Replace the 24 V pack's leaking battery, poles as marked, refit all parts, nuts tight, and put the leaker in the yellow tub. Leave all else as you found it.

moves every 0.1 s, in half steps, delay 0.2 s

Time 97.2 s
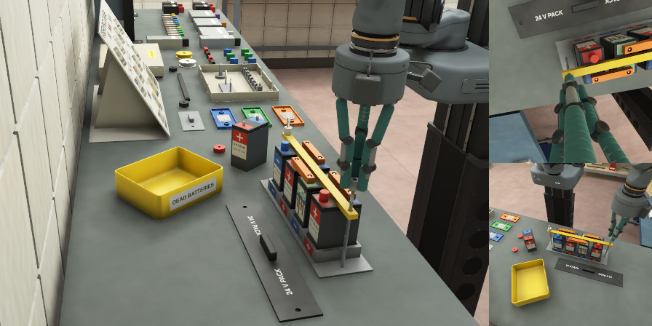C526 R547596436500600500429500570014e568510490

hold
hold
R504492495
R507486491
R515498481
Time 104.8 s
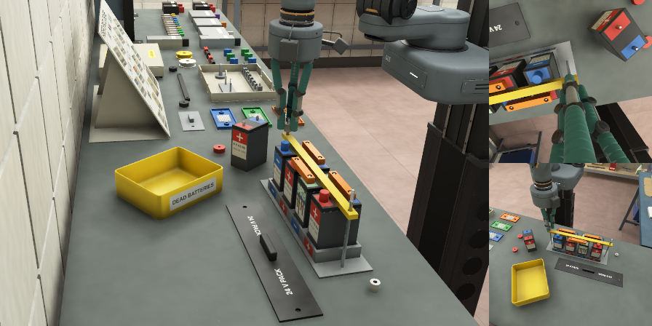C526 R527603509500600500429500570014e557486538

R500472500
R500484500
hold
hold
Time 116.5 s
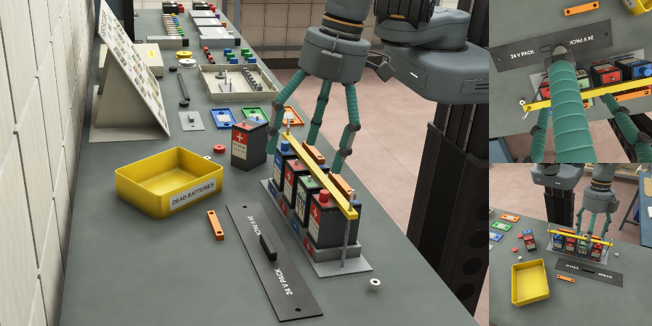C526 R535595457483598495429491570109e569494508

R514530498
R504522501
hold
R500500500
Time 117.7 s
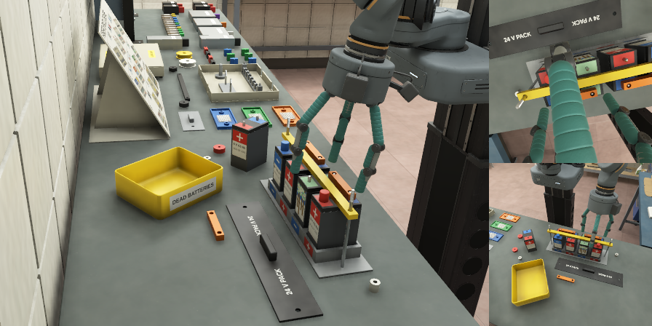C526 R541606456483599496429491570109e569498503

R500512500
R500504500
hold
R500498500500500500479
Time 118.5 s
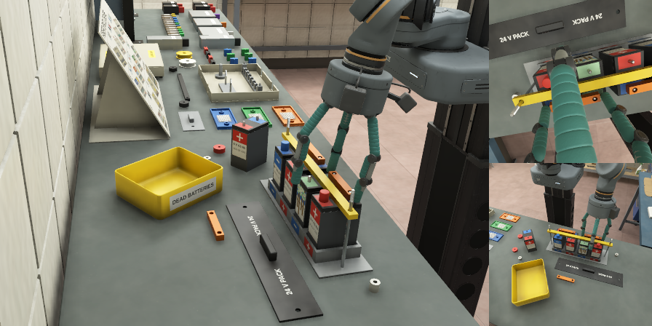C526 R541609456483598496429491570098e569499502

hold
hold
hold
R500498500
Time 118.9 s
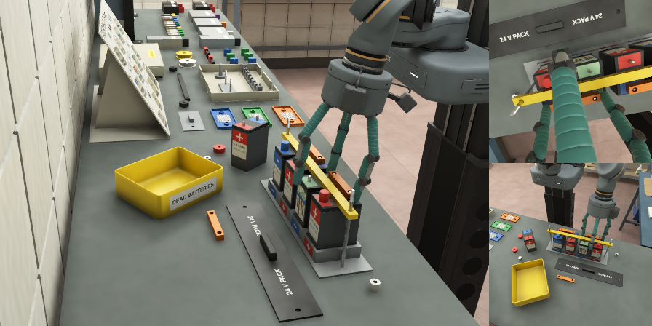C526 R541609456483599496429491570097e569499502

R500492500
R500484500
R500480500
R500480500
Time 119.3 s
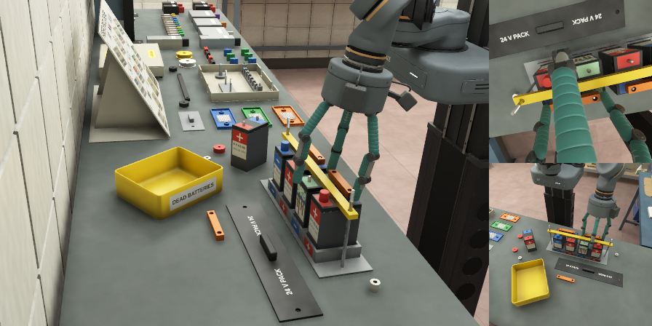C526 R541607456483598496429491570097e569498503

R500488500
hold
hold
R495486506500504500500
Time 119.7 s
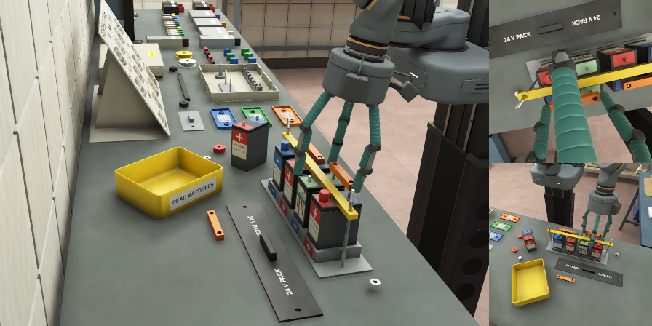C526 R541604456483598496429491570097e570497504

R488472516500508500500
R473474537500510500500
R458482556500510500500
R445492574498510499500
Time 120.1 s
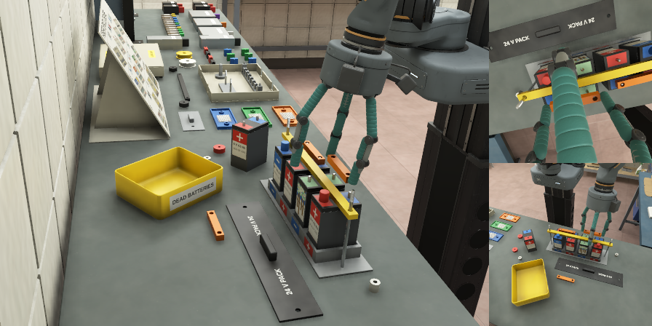C526 R538600460483598496433491573097e569494508

R439500584501510498500
R434502591501510498500
R434502588500510500500
R434502588502510501500
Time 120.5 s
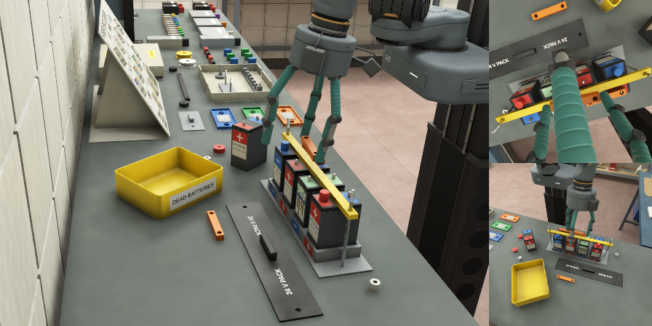C526 R524599478483599497438492578097e562491519

R435502589502510501500
R435502589500508500500
R435502586500508500500
R435504589502510501500
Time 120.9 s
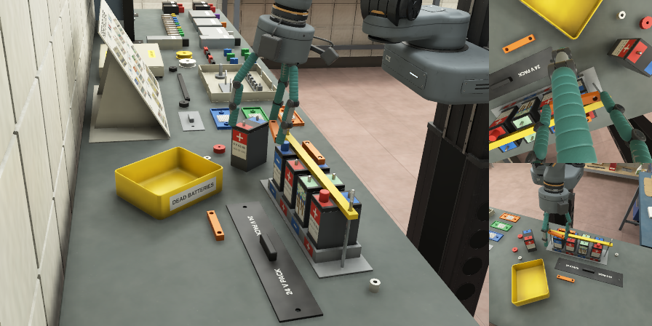C526 R509600497483598498444492582097e554490531

R436506587502510501500
R435512586500510500500
R435516586500510500500
R438524586500510500500
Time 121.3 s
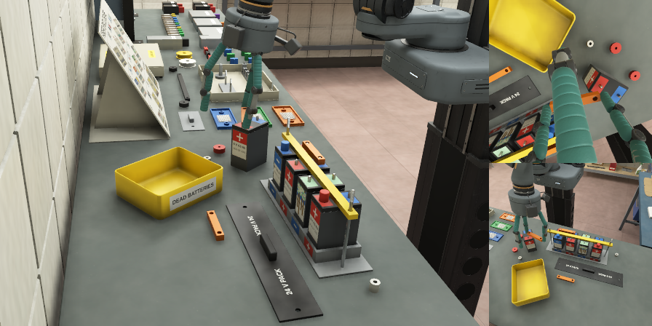C526 R495602516483599500450491586097e545491542

R439532581502508501500
R441546578500510503500
R446556572500510503500
R456570559500510503500
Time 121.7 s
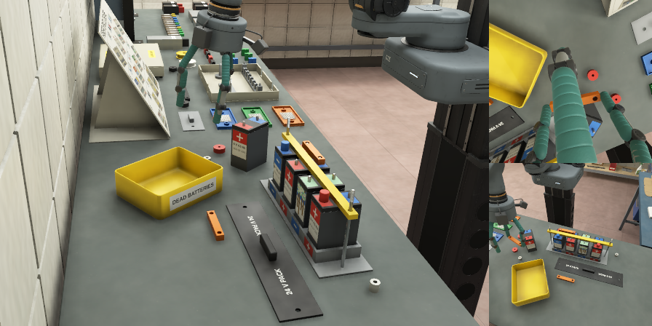C526 R481609534483599502456491590097e533497550

R466580547500508500500
R478580528500508500500
R489576514500508503500
R496558505500506503500
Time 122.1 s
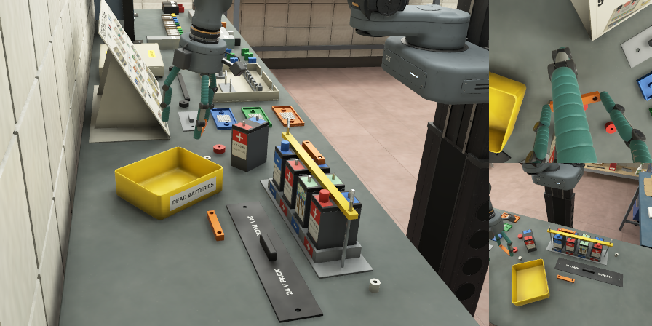C526 R473626545484599503463492592097e521508554

R501538498499502502512
R501518496
R501506498
R501500498500500500500
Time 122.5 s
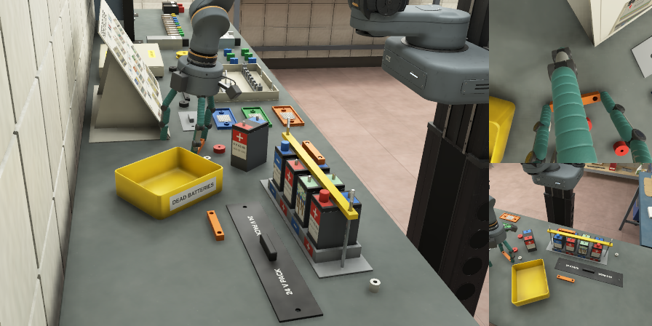C526 R472635546483599503465491593102e517514553

hold
hold
hold
R500476500
R501450498500498500460
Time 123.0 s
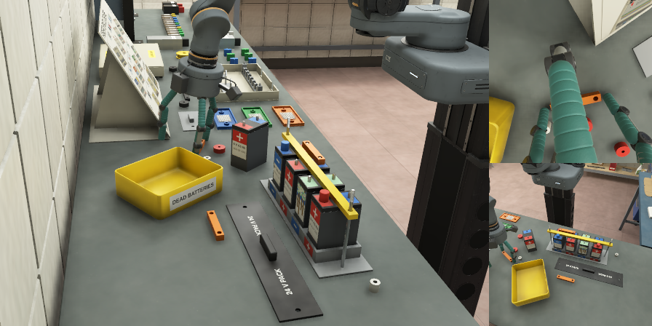C526 R472635545483599503465491593109e517514553

R509426489500494497460
R517412478501492496460
R528412464501492496460
R540422450499490494460
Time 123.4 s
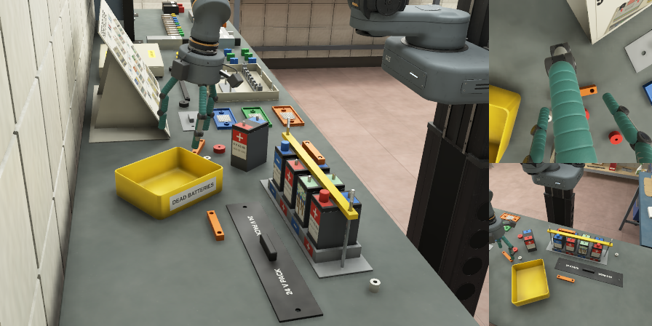C526 R473623544483599502462492592102e524504554

R548434436499490494460
R555446426499490494460
R560460420499490494460
R563470417501492496500
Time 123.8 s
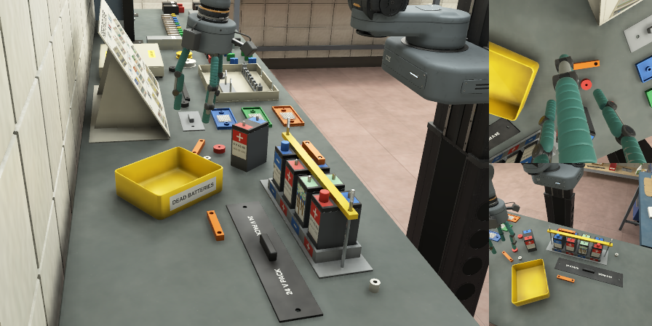C526 R483606532486599501456493589067e536495549

R565478417501492496500
R564482415499490494500
R565488414499490494500
R565492414501490496500
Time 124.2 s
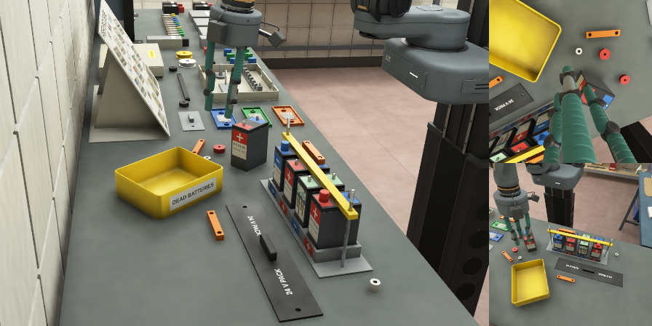C526 R497600514489599500449494586032e545492540

R567494415501490496500
R565496414499490494500
R565498414499492494500
R567498415501492496500
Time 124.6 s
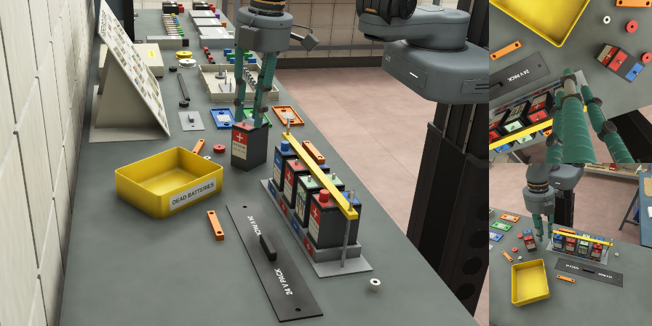C526 R512598496492600500443496582032e553491529

R566496412500490497500
R565496414498490496500
R565496417499490494500
R563498420501490496500
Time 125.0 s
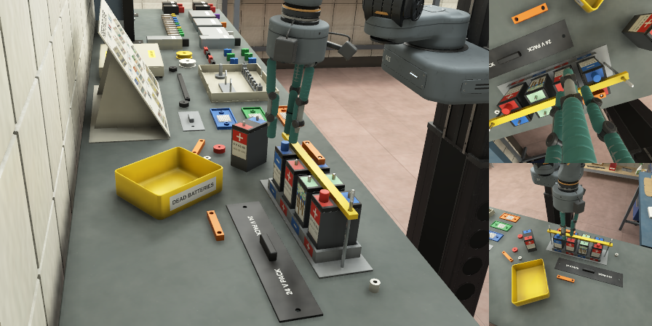C526 R527597477495600500437497578032e559493518

R554502428500490497500
R544506441500490497500
R527514465498492496500
R512522484498494496500
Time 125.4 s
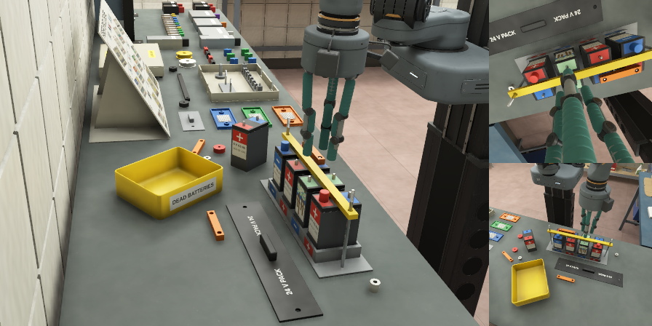C526 R540597460498600500431498573032e565497507

R502516497
hold
R500500500500500500500
hold
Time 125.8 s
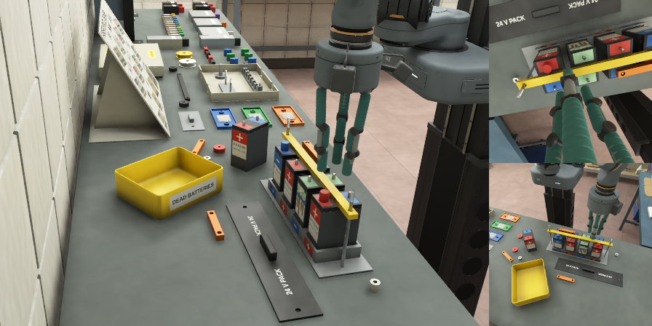C526 R543600457500600500429500570032e564499505

hold
hold
hold
R500512500
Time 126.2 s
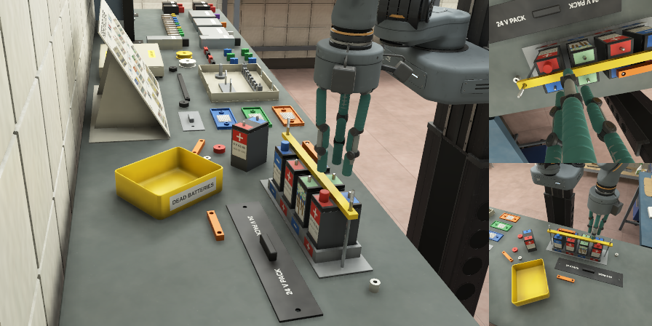C526 R543600457500600500429500570032e564499504

R500526500
R500532500
R500530500
R500524500
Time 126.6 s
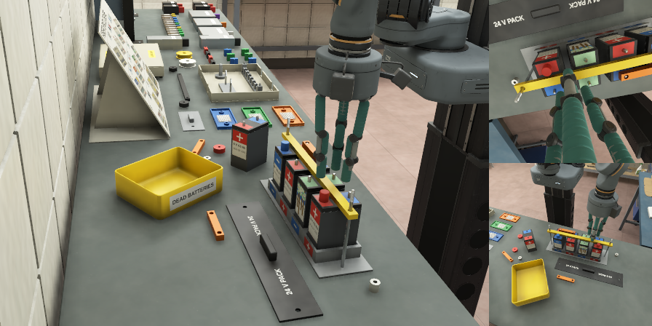C526 R543605457500600500429500570032e564501503

R500520500
hold
R500504500
hold
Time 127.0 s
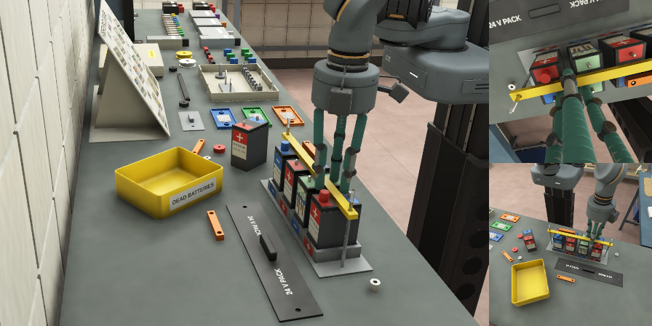C526 R543609457500600500429500570032e563503502

R502500501500500500482
hold
hold
R500500500
hold
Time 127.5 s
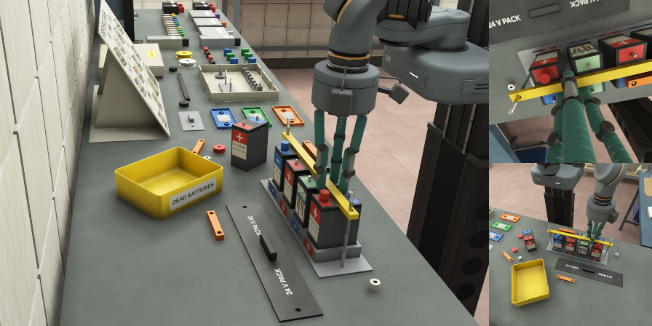C526 R543609457500600500429500570026e563502502

hold
hold
hold
R500492500
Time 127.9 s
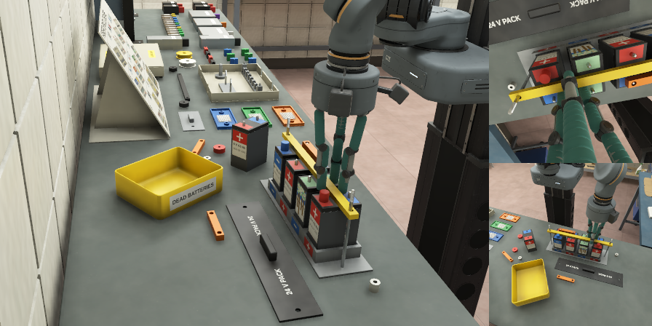C526 R543609457500600500429500570024e563503502

R500476500
R500462500
R500456500
R500456500
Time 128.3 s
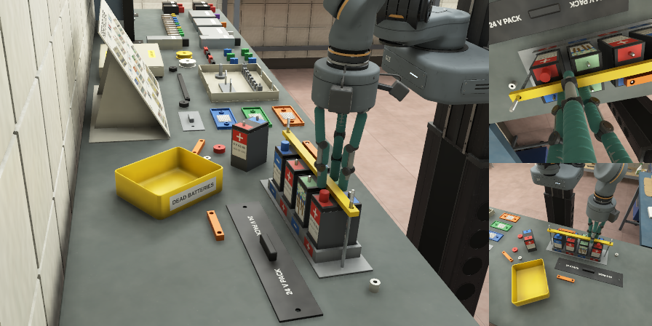C526 R543606457500600500429500570024e564501503

R500460500
R500472500
hold
R500498500
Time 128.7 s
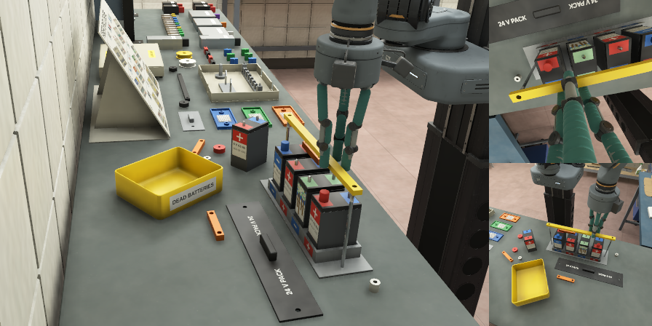C526 R543597457500600500429500570024e565498506

hold
hold
R508494503
R517492508
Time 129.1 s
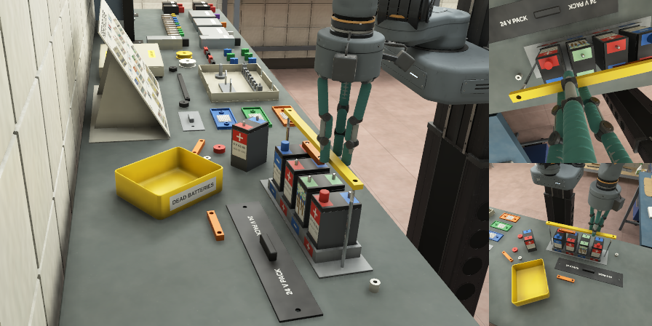C526 R543596457500600500429500570024e565498506

R531504512
R546522519
R558538523
R561550525
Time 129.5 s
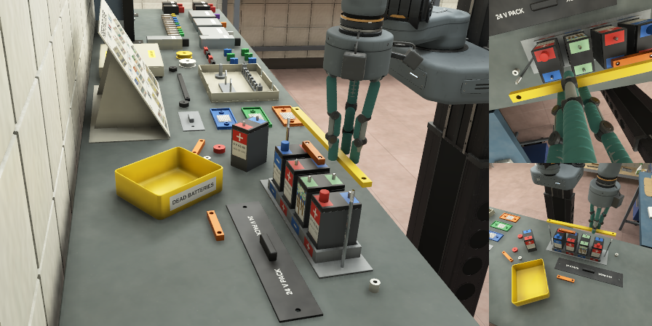C526 R549598460500600500429500570024e569495508

R554566522
R544580519
R530590513
R519594508
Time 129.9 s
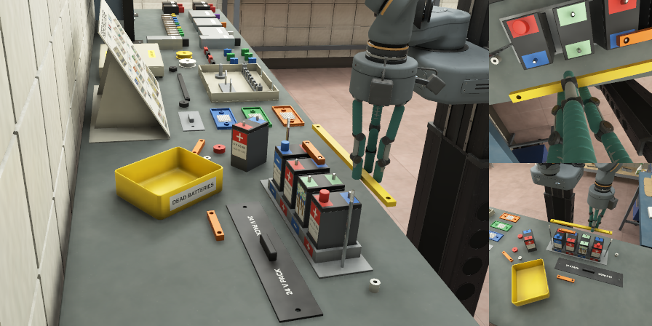C526 R561612465500600500429500570024e572496505

R512586504
R505572504
R502550501
R500532500500500500514
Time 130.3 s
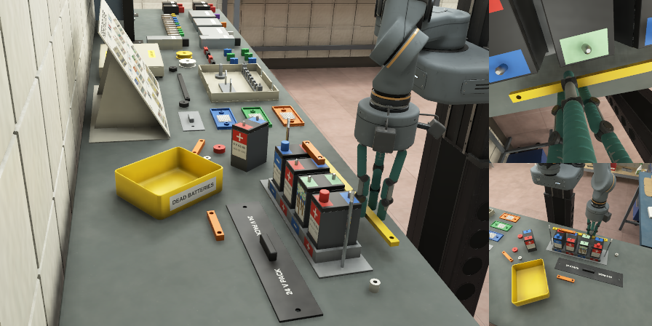C526 R564631466500600500429500570024e571506495

R498514499
hold
hold
hold
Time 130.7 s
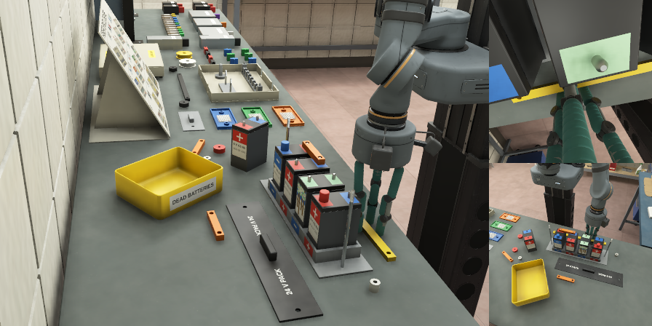C526 R564635466500600500429500570036e570509493

hold
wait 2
R500478500
R500454500
R502438501
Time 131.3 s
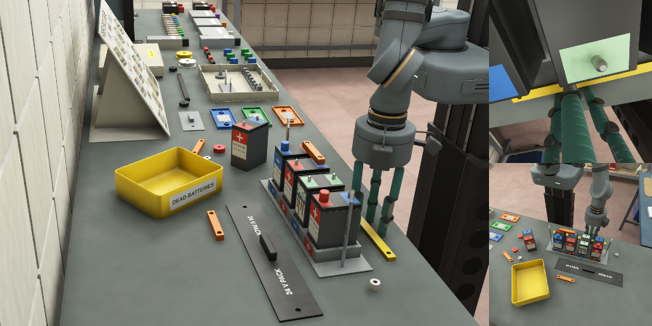C526 R564633466500600500429500570038e571508494

R502430501
R500428500
R500432500
R498440499500504500500
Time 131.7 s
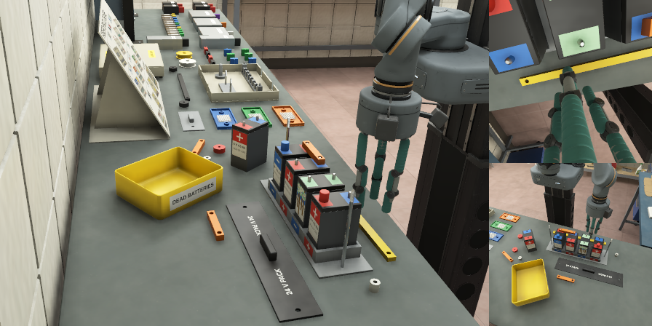C526 R564619466500600500429500570038e573499502

R498452499500508503540
R494468501500518503540
R490478500501530506540
R483484502499534507540
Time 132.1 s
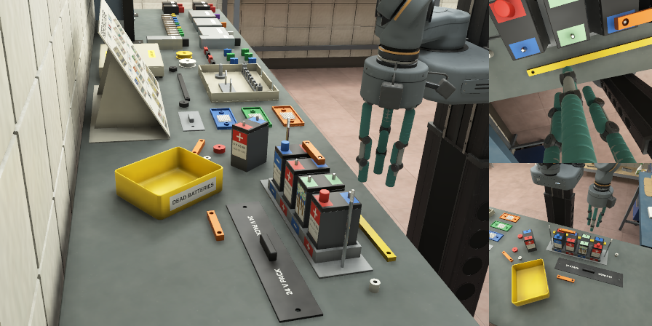C526 R563608466499600499434500575042e575493508

R480486502499534507540
R479490504502536507539
R479490501502536507500
R478492503501534508500
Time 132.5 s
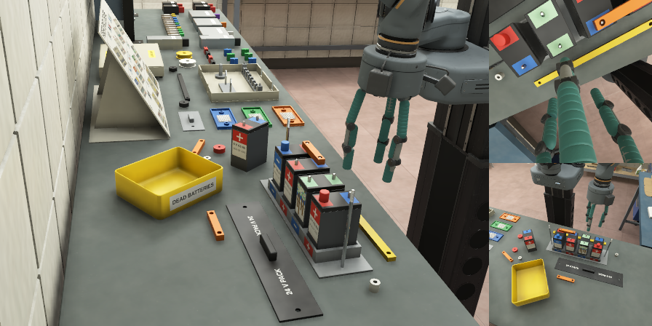C526 R559605467494600501457497590076e576492509

R478492503501532508500
R478492503502534507500
R476492504502534507500
R478492503502534507500
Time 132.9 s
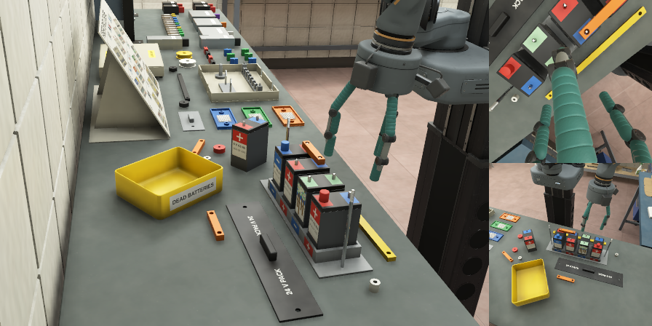C526 R555603467489599504482494598097e576492508

R479494504503534505500
R479494504505534507500
R476492504505534507500
R478492503505532507500
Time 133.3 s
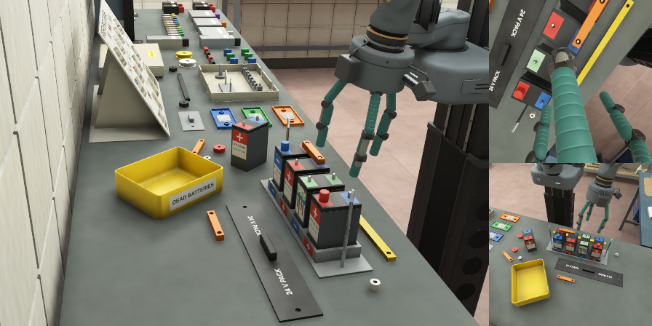C526 R549601468486599510509491599097e575493506

R479492504505532507500
R479492504505534507500
R478492506505534504500
R476494504505534504500
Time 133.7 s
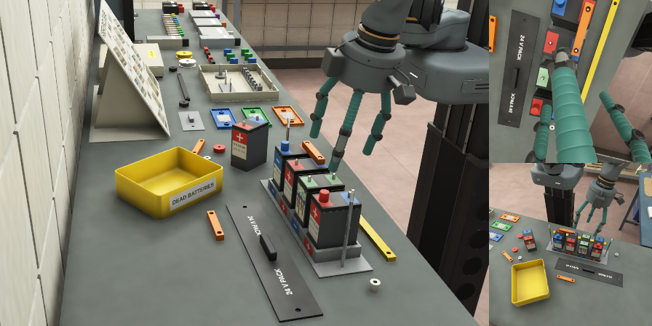C526 R545599469485597517535489593097e573496502

R479494504506534505500
R479498504508534503500
R480502502506532502500
R483512502506528502500
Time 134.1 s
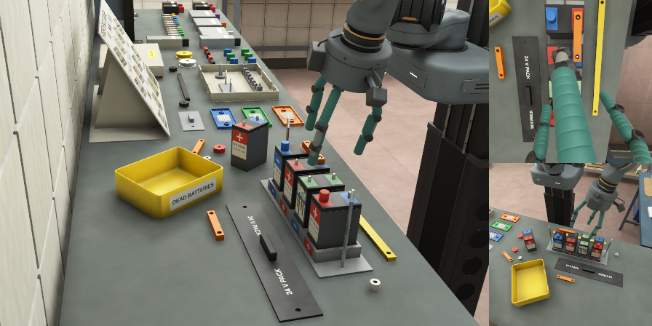C526 R540598470489596525558486580097e570500499

R490518503506522502500
R499512502502512501500
hold
hold
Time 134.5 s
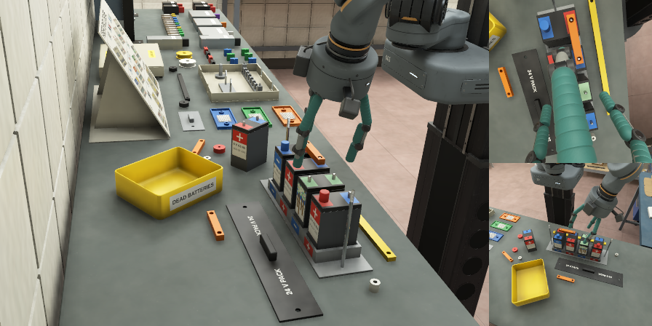C526 R538601470492595530571484569097e567504495

hold
R498518499
R500536500
R502542501
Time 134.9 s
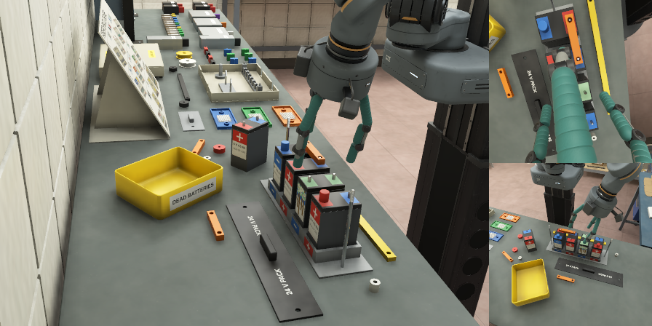C526 R538602470492595529571485569097e566505495

R500540500
R500536500
R500528500
R500514500
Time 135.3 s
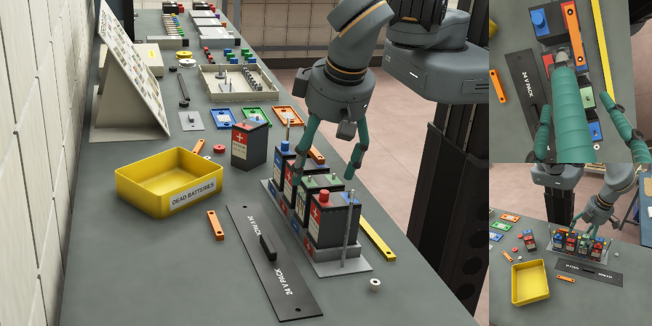C526 R538611470492595530571484569097e565508493

hold
hold
R500500500500500500472
hold
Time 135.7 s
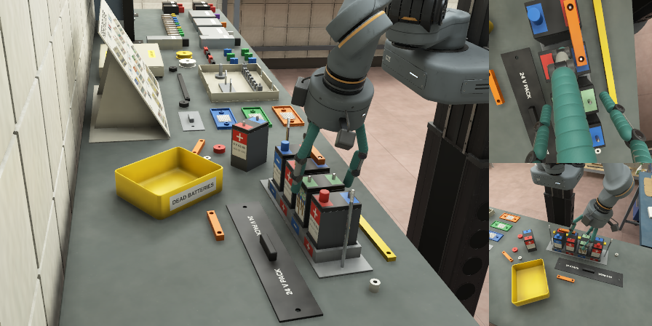C526 R538613470492595530571484569097e565509492

hold
hold
hold
hold
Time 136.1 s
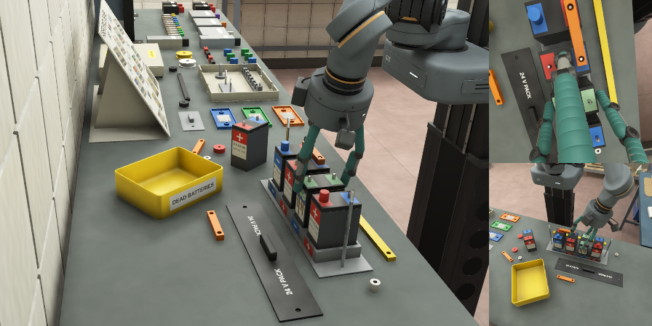C526 R538613470492595530571485569083e565509492

hold
hold
hold
hold
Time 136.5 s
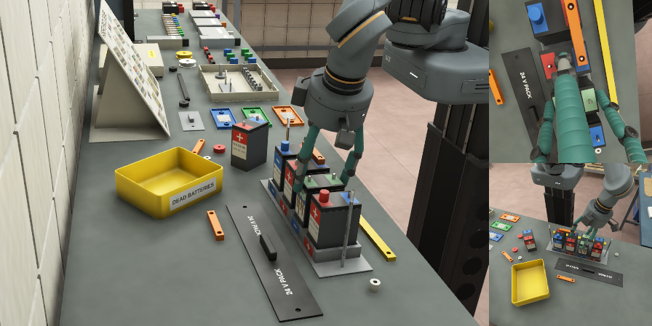C526 R538613470492595530571484569082e565509492

R502482501
R502460501
R500436500
R500420500
